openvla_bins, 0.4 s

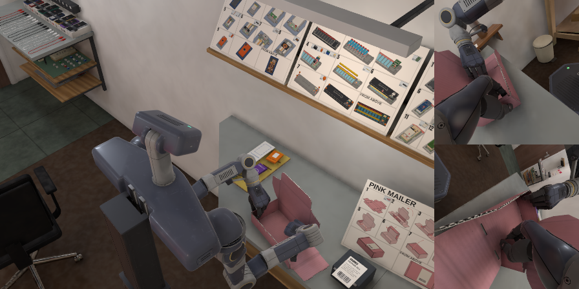R 332 390 1800, 39 46 80, -72 -39 58, 0, tips 27 54 118, 18 60 125, 4 50 122, -12 55 122, -26 56 109. L 166 298 1882, 0 76 65, -51 -56 65, 0, tips 15 -40 124, 16 -62 124, 6 -46 61, -10 -43 56, -22 -42 51. Base. Camera 1545, -5 -73 -68

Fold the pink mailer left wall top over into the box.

128 128 128 128 128 128 0 128 128 128 128 128 128 128 128 128 128 128 128 128 128 128 128 131 130 128 128 128 0 127 134 131 126 121 131 128 128 128 128 128 128 128 128 128 128 128 128
